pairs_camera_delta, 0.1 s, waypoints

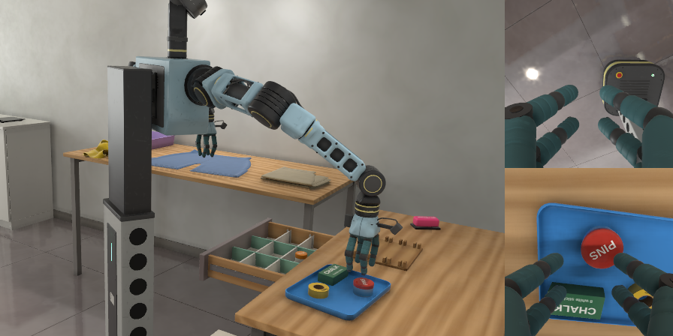R 279 246 1335, -5 97 22, -49 17 -85, 47, tips 19 -32 131, 19 31 131, -19 32 131, -19 -32 131. L -193 -62 2171, -4 98 21, 50 21 -84, 20, tips 19 18 131, 19 -18 131, -19 -18 131, -19 18 131. Base. Camera 1411, 5 -98 -22

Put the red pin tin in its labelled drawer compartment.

R: position x=+8 y=+3 z=-24 rotation rx=-0.3 ry=+0.1 rz=-0.1 thumb thumb_x=+0 thumb_y=+0 thumb_z=+0 index index_x=+0 index_y=+0 index_z=+0 middle middle_x=+0 middle_y=+0 middle_z=+0 ring ring_x=+0 ring_y=-1 ring_z=+0 | L: position x=+0 y=+0 z=+1 grip=+1 thumb thumb_x=+0 thumb_y=+0 thumb_z=+0 index index_x=+0 index_y=+0 index_z=+0 middle middle_x=+0 middle_y=+0 middle_z=+0 ring ring_x=+0 ring_y=+0 ring_z=+0 | base forward=+0 left=+0 turn_left=+0.0
